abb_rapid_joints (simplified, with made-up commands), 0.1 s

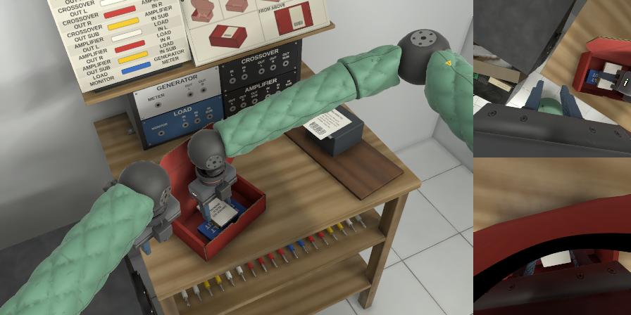R joints 96 31 -105 99 93 -77 66, 787 -51 48, 0 0 -100, 2 -100 0, 57. L joints 103 45 -100 114 88 -82 71, 740 149 170, 17 0 -99, 3 -100 0, 34. Torso joints 562. Base. Camera 211 362 968, 52 -45 -73, -69 -72 -6
T_ROB_R: MoveAbsJ [95.9,30.6,-105.0,98.9,92.5,-77.2,66.2], v10, fine, tool0;
T_ROB_R: g_MoveTo 57.3;
T_ROB_L: MoveAbsJ [102.8,44.7,-99.8,113.9,88.2,-82.0,70.9], v10, fine, tool0;
T_ROB_L: g_MoveTo 33.8;
Set_torso [561.8];
Set_base [0.0,0.0,0.0];

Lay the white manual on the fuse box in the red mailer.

T_ROB_R: MoveAbsJ [95.5,30.6,-105.1,98.8,92.2,-77.0,66.3], v50, fine, tool0;
T_ROB_R: g_MoveTo 72.3;
T_ROB_L: MoveAbsJ [102.8,44.7,-99.8,114.0,88.2,-82.0,70.9], v10, fine, tool0;
